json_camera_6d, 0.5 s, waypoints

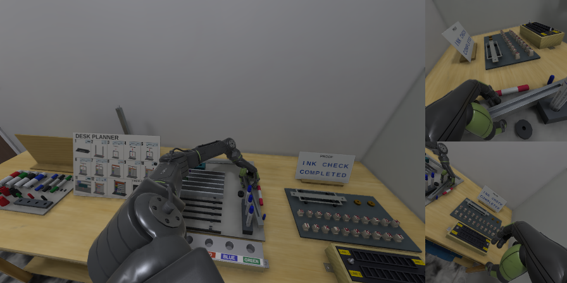R 500 201 148, 0 84 55, 22 -53 82, 36, tips 15 21 124, 24 72 125, 6 73 125, -10 40 66, -22 39 60. L 176 215 746, 0 99 13, -100 1 -5, 32, tips 15 -23 125, 23 -71 125, 6 -70 125, -10 -40 67, -22 -39 60. Base. Head 58 33. Camera 617, 0 -84 -54
{"right": {"position": [0.500, 0.201, 0.148], "rotation": [-0.976, -0.118, 0.184, 0.219, -0.534, 0.817], "gripper": 0.036, "thumb": [0.015, 0.021, 0.124], "index": [0.024, 0.072, 0.125], "middle": [0.006, 0.073, 0.125], "ring": [-0.010, 0.040, 0.066], "little": [-0.022, 0.039, 0.060]}, "left": {"position": [0.176, 0.215, 0.746], "rotation": [0.052, 0.131, -0.990, -0.999, 0.006, -0.052], "gripper": 0.032, "thumb": [0.015, -0.023, 0.125], "index": [0.023, -0.071, 0.125], "middle": [0.006, -0.070, 0.125], "ring": [-0.010, -0.040, 0.067], "little": [-0.022, -0.039, 0.060]}, "base": [0.000, 0.000, 0.000], "head": [1.013, 0.574]}

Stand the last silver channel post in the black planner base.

{"right": {"position": [0.500, 0.201, 0.148], "rotation": [-0.976, -0.119, 0.184, 0.219, -0.534, 0.816], "gripper": 0.036, "thumb": [0.015, 0.022, 0.124], "index": [0.024, 0.073, 0.125], "middle": [0.006, 0.072, 0.125], "ring": [-0.010, 0.040, 0.066], "little": [-0.021, 0.039, 0.060]}, "left": {"position": [0.176, 0.215, 0.746], "rotation": [0.052, 0.132, -0.990, -0.999, 0.006, -0.052], "gripper": 0.004, "thumb": [0.015, -0.031, 0.125], "index": [0.023, -0.063, 0.125], "middle": [0.006, -0.062, 0.125], "ring": [-0.010, -0.040, 0.066], "little": [-0.021, -0.040, 0.059]}, "base": [0.000, 0.000, 0.000], "head": [1.012, 0.574]}
